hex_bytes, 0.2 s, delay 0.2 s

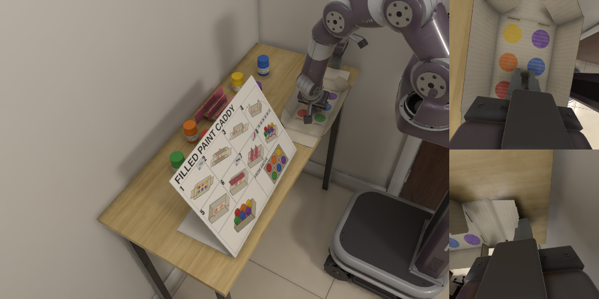R 332 946 1204, 1 100 0, 46 0 89, 0. L 228 950 998, 24 86 45, 87 1 -49, 16. Base. Camera 969, -8 75 65, 99 10 0

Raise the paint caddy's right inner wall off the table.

80E7AC7537F07E963AFFF800800800800800800D44800800800
